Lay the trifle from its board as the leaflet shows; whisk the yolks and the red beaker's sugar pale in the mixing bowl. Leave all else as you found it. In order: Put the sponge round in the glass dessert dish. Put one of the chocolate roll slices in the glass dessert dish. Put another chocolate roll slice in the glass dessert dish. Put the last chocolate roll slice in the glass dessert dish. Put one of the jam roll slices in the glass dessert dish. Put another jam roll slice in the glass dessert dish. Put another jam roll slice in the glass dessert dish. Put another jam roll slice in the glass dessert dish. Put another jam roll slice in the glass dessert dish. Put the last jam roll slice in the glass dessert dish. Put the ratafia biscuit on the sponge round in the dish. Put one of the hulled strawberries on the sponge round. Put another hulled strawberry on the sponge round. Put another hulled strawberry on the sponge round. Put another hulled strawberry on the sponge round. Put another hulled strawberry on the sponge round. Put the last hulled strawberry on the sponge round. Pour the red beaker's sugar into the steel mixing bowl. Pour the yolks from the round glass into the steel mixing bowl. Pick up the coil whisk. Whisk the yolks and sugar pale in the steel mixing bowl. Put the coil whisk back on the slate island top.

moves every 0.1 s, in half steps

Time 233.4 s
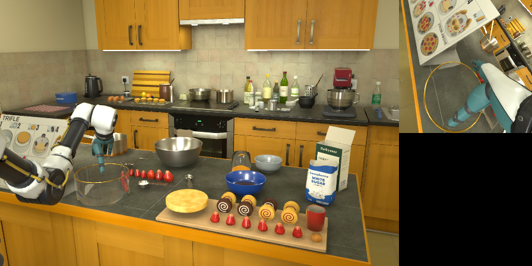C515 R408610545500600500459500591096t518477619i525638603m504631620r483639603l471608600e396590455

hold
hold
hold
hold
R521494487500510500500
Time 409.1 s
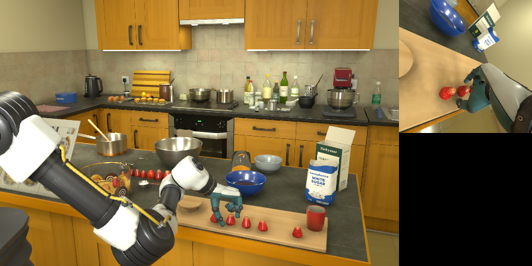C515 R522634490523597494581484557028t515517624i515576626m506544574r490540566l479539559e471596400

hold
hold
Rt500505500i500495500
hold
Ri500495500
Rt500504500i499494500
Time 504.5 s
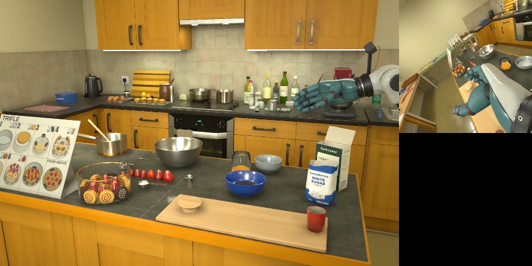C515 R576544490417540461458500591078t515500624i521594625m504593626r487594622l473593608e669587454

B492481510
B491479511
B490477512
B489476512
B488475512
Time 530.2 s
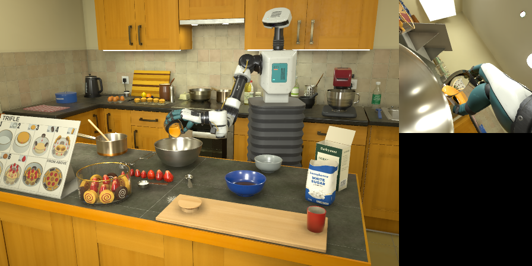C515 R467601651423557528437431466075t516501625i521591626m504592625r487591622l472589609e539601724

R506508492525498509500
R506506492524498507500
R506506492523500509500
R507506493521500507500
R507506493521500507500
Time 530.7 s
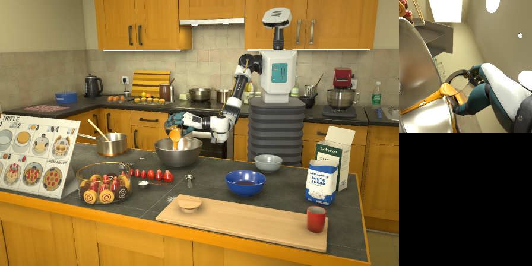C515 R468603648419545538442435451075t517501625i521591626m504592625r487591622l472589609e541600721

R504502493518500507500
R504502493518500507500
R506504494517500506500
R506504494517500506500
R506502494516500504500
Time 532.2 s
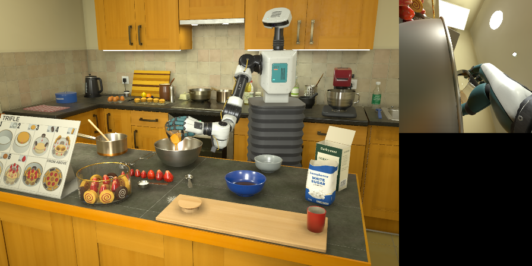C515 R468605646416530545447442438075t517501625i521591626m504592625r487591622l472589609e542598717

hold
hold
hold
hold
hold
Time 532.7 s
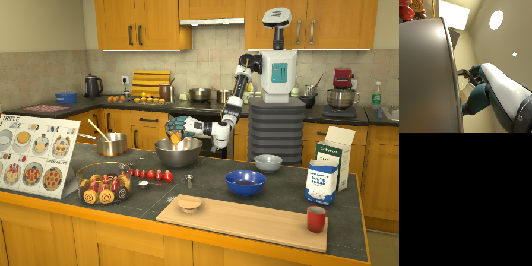C515 R468605646416530545447442438075t517501625i521591626m504592625r487591622l472589609e542598717

hold
hold
hold
hold
hold
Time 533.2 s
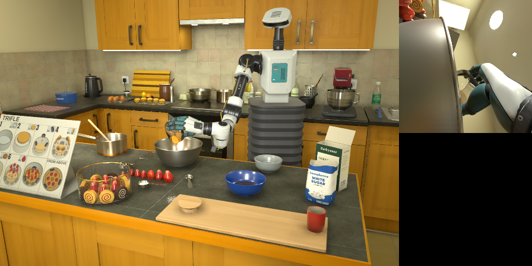C515 R468605646416530545447442438075t517501625i521591626m504592625r487591622l472589609e542598717

hold
hold
hold
hold
hold
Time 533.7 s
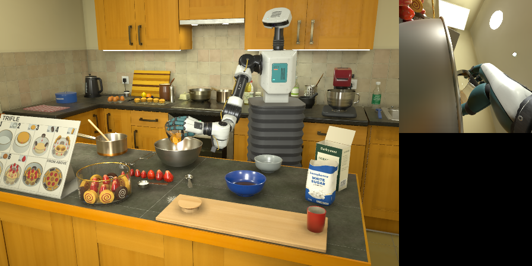C515 R468605646416530545447442438075t517501625i521591626m504592625r487591622l472589609e542598717

hold
hold
hold
hold
hold
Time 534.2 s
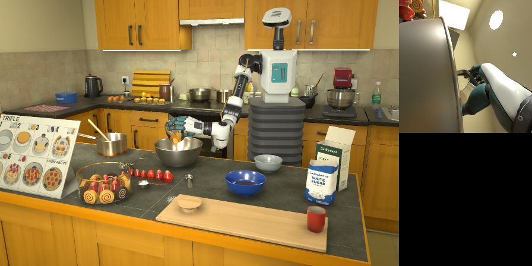C515 R468605646416530545447442438075t517501625i521591626m504592625r487591622l472589609e542598717

hold
hold
hold
hold
hold
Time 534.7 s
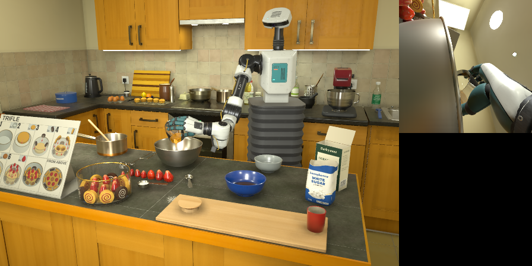C515 R468605646416530545447442438075t517501625i521591626m504592625r487591622l472589609e542598717

hold
hold
hold
hold
hold
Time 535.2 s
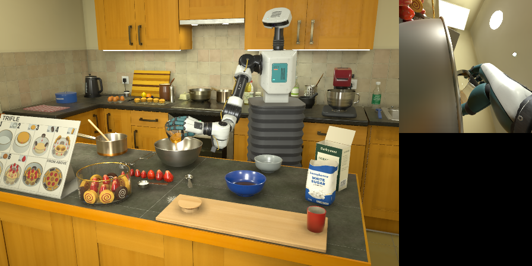C515 R468605646416530545447442438075t517501625i521591626m504592625r487591622l472589609e542598717

hold
hold
hold
hold
hold
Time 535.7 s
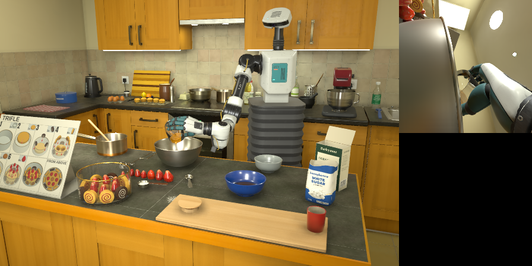C515 R468605646416530545447442438075t517501625i521591626m504592625r487591622l472589609e542598717

hold
hold
hold
hold
hold
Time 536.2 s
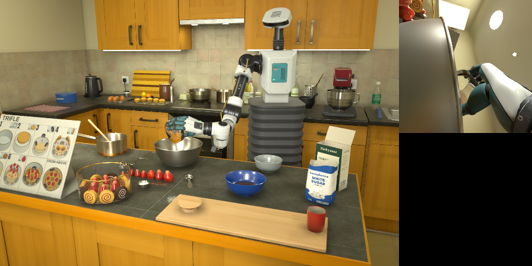C515 R468605646416530545447442438075t517501625i521591626m504592625r487591622l472589609e542598717

hold
hold
R503494506
hold
hold
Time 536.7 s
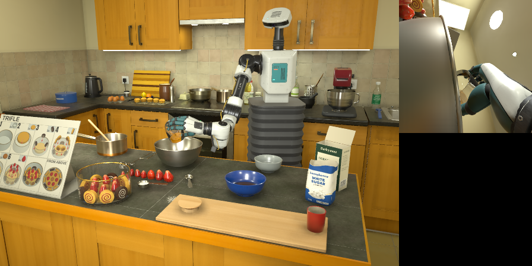C515 R468605646416530545447442438075t517501625i521591626m504592625r487591622l472589609e542598717

hold
hold
hold
R500488508484502496500
R497480517466502488500
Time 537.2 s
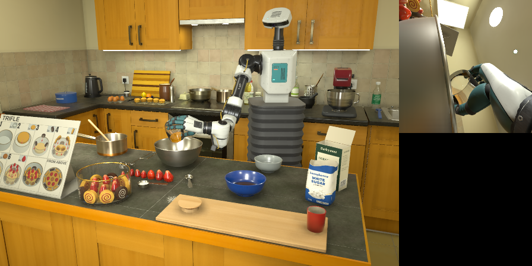C515 R468605647417535543445439443075t517501625i521591626m504592625r487591622l472589609e542598718

R496470527449500483500
R494466531439500481500
R493464532434500478500
R493466530432500477500
R494470528434500478500
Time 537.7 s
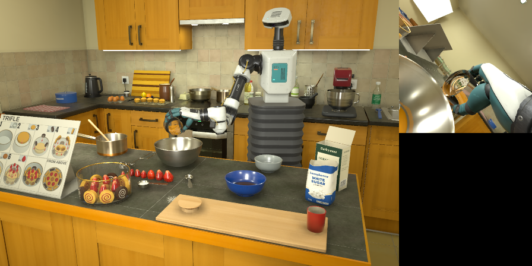C515 R466599653425564518433430475075t517501625i521591626m504592625r487591622l472589609e537602727

R494472528434502478500
R494474531431502478500
R493478532432500477500
R497484531434498475500
R507484521441494471500
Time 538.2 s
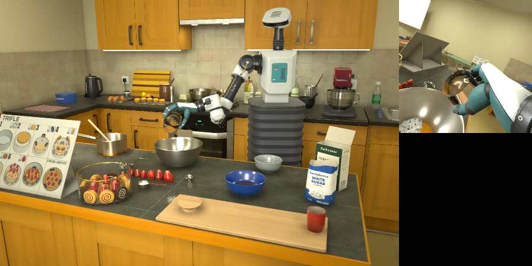C515 R465595658443577470418446517075t516501625i521591626m504593625r487591622l472589609e526603740

R538482490461482463500
R570480454482466456500
R591482430496454456500
R598490420500450460500
R600498419500448463500
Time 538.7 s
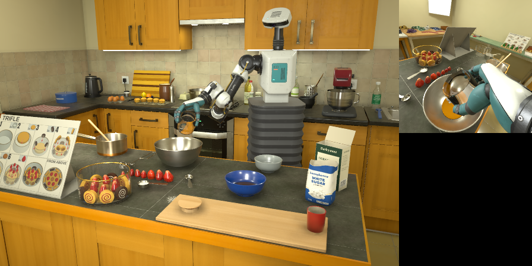C515 R485593644487585449402481492075t516501625i521591626m504593625r487591622l472589609e525601739

R597504419495448466500
R595508420489448469500
R597512422483450469500
R600518422479452470500t502531498i500483500
R598524420475454472500
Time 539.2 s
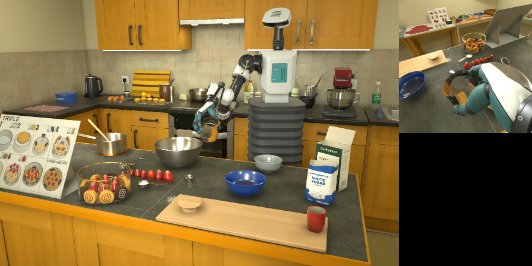C515 R512597623534575444413503451075t516501625i521591626m504593625r487591622l472589609e531602731

R597530422471458473500
R597534422466464474500
R594538424465470476500
R591542427465474478500
R575540443470480481500
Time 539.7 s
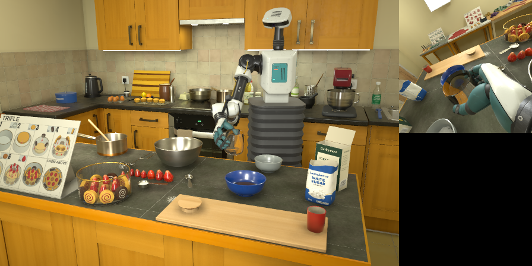C515 R536606604565548441432503427075t516501625i521591626m504593625r487591622l472589609e542604727

R553534459479488487500
R526520480487496493500
R510508496
hold
hold
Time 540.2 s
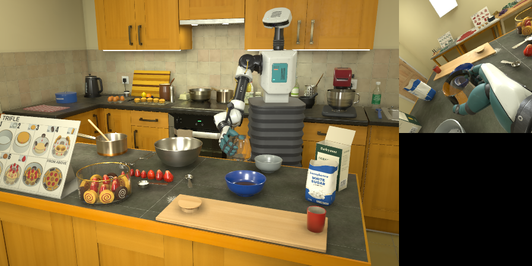C515 R541610600569540440434500425075t516501625i521591626m504593625r487591622l472589609e547604725

hold
hold
hold
R503496500
hold
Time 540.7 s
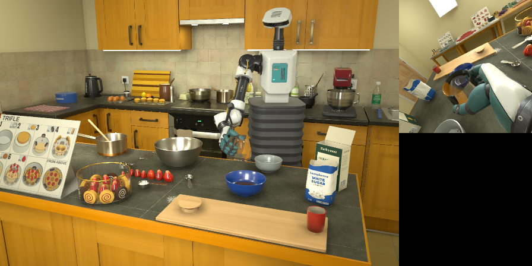C515 R542610599569541440434500425075t516501625i521591626m504593625r487591622l472589609e547604724

hold
hold
R503528503
R503558503
R501568504
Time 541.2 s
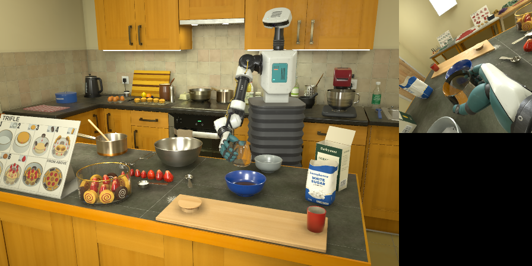C515 R542618599569541440434500425075t516501625i521591626m504593625r487591622l472589609e547605725

R501552501
R501538501
R503526503
R503516503
R503512503
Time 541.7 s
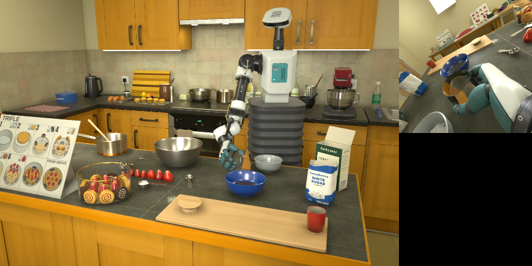C515 R542627600569540440434500425075t516501625i521591626m504593625r487591622l472589609e548605725

R501504501
hold
hold
hold
Rt500521500i499489500m500494500r500497500
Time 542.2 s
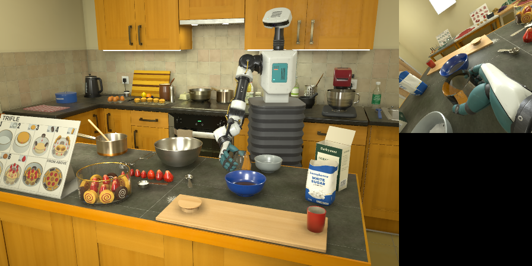C515 R542627599569540440434500425075t517501625i521591626m504592625r487591622l472589609e548605724

Rt500505500i500497500m500499500r500499500
Rt500498500i500502500m500502500r500502500l500502500
Rt500497500i500503500m500504500r500504500
Rt499494500i500507500m500507500r500510500l500507498
Rt499489498i500512499m500512500r500511500l500511495
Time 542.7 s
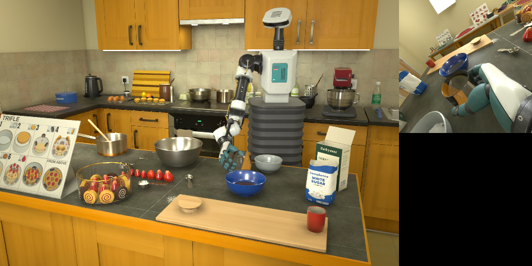C515 R541628599569541440434500425088t517495624i521598626m504599625r487598622l472594608e548605725

Rt498490498r501508500
Rt499494499r501507500l500507496
R503496503l499506497
hold
Rt500501500
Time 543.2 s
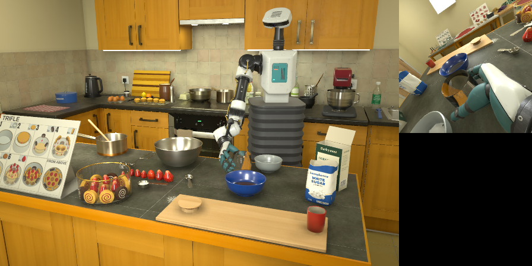C515 R541628600569541440434500425096t516487623i521605624m504606625r488607622l472603603e548605725

hold
R499492504
R491480511
R480462522
R467440532
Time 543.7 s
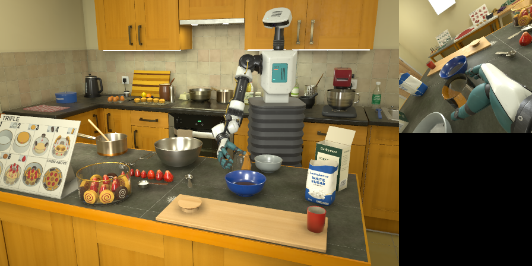C515 R539624601569541440434500425096t515488623i521605624m504606625r488607622l472604602e546605727

R460424539
R459420541
R469432534
R483458520
R499484507500498500500
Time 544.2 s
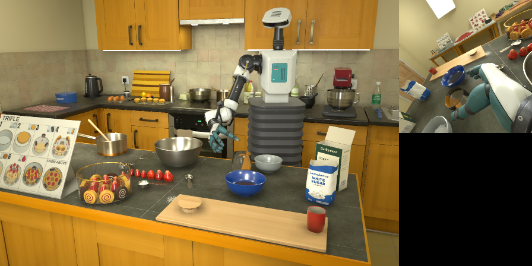C515 R530609610569541440434500425096t515488623i521605624m504606625r488607622l472604602e535605734

hold
hold
hold
Ri499500500m500498500
Ri498500499m500480499r500492501l500498501
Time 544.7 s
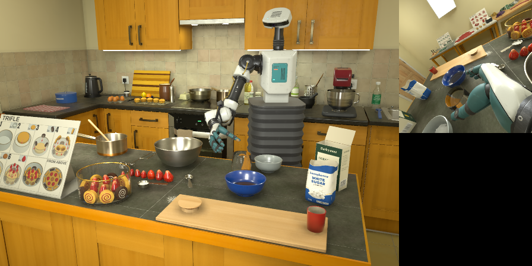C515 R530609609569541440434500425096t515488623i521605624m504605625r488607622l472604602e535605734

Ri496500499m500456486r500463496l502478507
R501496501i495501499m501445462r501439471l506447496
Rm502459456r502446447l507439468
Rm502482468r502473451l504461452
Rm501496487r500495473l501488464
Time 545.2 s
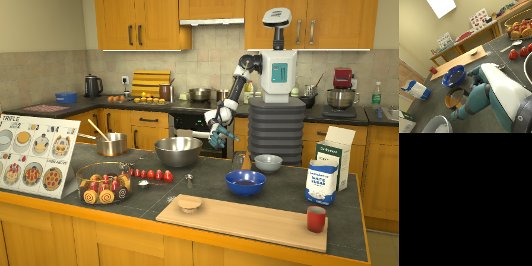C515 R530609609569541440434500425070t516488623i516603625m506544580r490540570l478538568e535605734

Rm500499494r501500493l500500487
Rm500500496r500500498l501500498
Rl501500498
Rr500500499
hold
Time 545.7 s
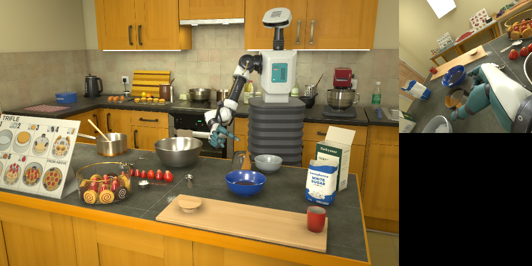C515 R530609609569541440434500425070t516488623i516603625m506544575r490540566l479538561e535605734

Rl500500499
R494486508504502499500t499516502i499488501l500501499
R480468520511506497500t499518499
R454456539526512495500t500516496i500489499
R427458560541522490500t500511489i500491490
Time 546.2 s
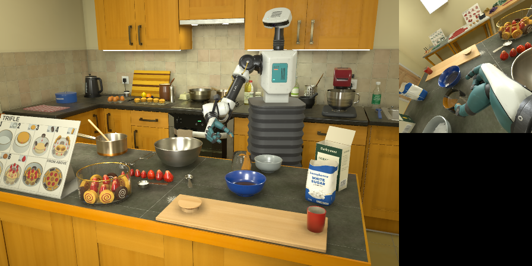C515 R524603614567546441430511429045t515507621i515589625m506544575r490540566l479539560e530603736

R407468577551532486500t501510485i501489484
R397482587554538486500t501508494i500493495m500500499l500500499
R397492590552542491500t500508498i501491496m500500497r500500498l500500498
R400500590550546493500t499501498i500499497m500500499r500499500l501500500
R402506591545548495500t500506496i501494496m500500499r500500499l501500499
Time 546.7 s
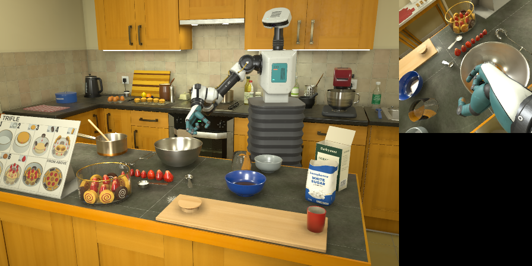C515 R497602636551566444414541470027t515517610i516576612m506544573r490540565l479539559e509591745

R402510591542552498500t500511495i501490496m500500497r500500497l501500497
R402514591538554502500t500498498i500502496m500500501r500500501l500500501
R404516591535556505500t500499499i500500496m500500501r500500501l500500501
R406520593532556507500t500492500i499508498m500500503r500500502
R412522593530558510500l500500501
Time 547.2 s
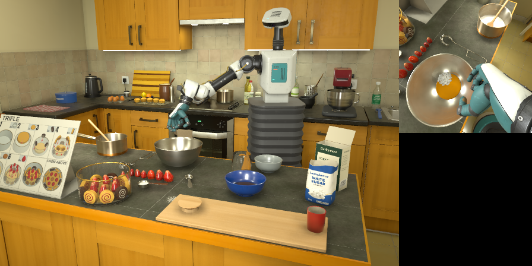C515 R474606656526581448411541520025t516519607i516575607m506544573r490540565l479539559e498579754

R410526594528560514500
R413528594525560517500
R414532595524560521500
R419534594520560526500
R423544593517560528500
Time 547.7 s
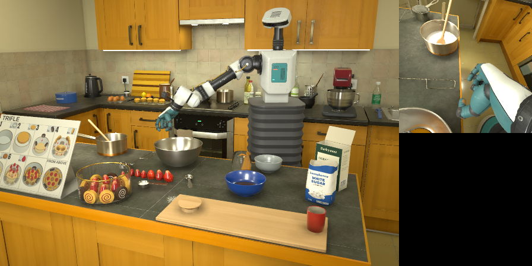C515 R447615682483592464434517573030t516516607i516578607m506544574r490540566l479539560e497578757

R426552590515558530500
R439556577514550528500
R460554556508536523500
R480542534506522514500
R493520515
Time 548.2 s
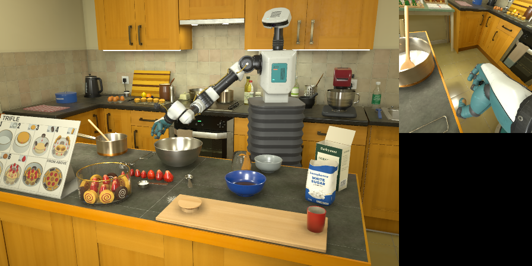C515 R434628697458589481460501591030t516516607i516578607m506544574r490540566l479539560e504587754

hold
hold
hold
B499499501
B497498503
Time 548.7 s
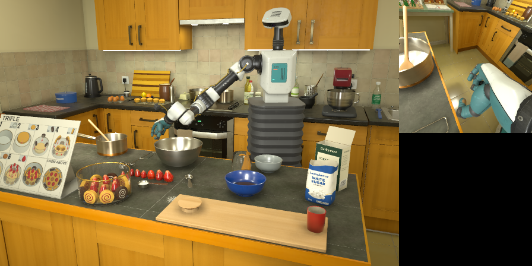C515 R434628697457588481460500591030t516516607i516578607m506544574r490540566l479539560e504588754

B494496507
B490493510
B487490514
B484488517
B481486521
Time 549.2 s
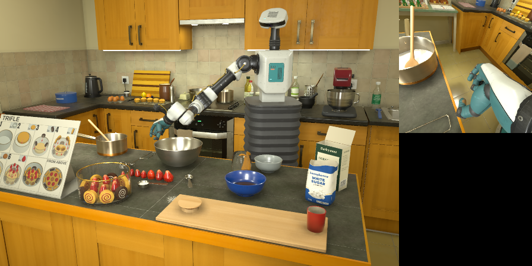C515 R433628696458589479456500590030t516516607i516578607m506544574r490540566l479539560e501588755

B478484524
B475482527
B473481529
B471479531
B469477533
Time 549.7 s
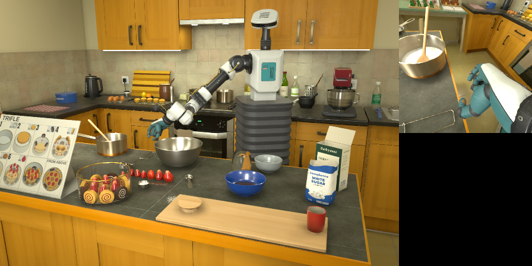C515 R432628691461589475446500584030t516516607i516578607m506544574r490540566l479539560e493588757

B467475536
B466474538
B465473539
B464473540
B462472541
